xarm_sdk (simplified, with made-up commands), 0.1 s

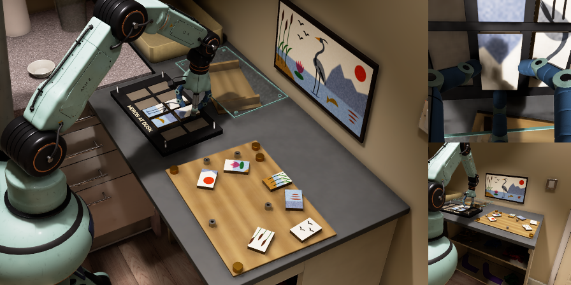R 472 252 34, -14 6 -99, 32 95 2, 43, tips 0 -33 147, 28 17 147, -20 12 144. Base. Camera -23 -1192 1171, 28 71 -64, 93 -37 0
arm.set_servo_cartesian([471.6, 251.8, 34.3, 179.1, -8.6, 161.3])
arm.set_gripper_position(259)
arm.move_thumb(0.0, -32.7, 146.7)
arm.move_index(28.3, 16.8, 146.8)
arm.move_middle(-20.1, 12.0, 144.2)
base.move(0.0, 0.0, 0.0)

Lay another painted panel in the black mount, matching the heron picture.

arm.set_servo_cartesian([472.2, 251.3, 34.4, 179.1, -8.6, 161.3])
arm.set_gripper_position(170)
arm.move_thumb(0.0, -26.5, 145.1)
arm.move_index(22.6, 9.3, 144.7)
arm.move_middle(-20.2, 12.1, 143.7)
